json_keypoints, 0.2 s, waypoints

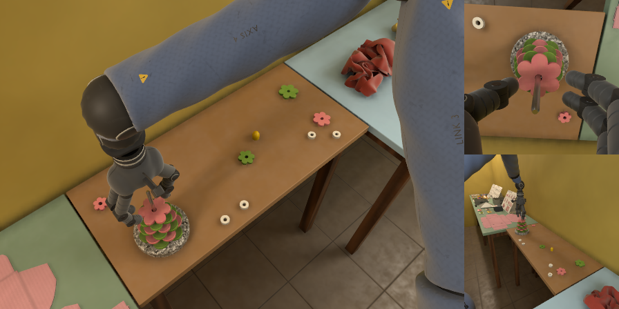R 613 -553 164, 0 0 -100, 68 73 -1, 58, tips 0 -41 176, 15 39 178, -15 39 178. Base. Camera 378 -192 893, 8 -57 -82, -99 -13 0
{"arm": {"points": [613.2, -552.2, 284.2, 586.2, -581.2, 164.4, 639.4, -524.1, 164.0], "thumb": [0.0, -41.2, 176.3], "index": [15.2, 39.4, 177.7], "middle": [-15.2, 39.3, 177.9]}, "base": [0.0, 0.0, 0.000]}

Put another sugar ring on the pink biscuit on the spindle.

{"arm": {"points": [613.7, -552.3, 326.5, 586.2, -581.5, 206.8, 640.0, -523.8, 206.3], "thumb": [0.0, -41.2, 176.5], "index": [15.2, 39.4, 177.9], "middle": [-15.2, 39.5, 178.1]}}
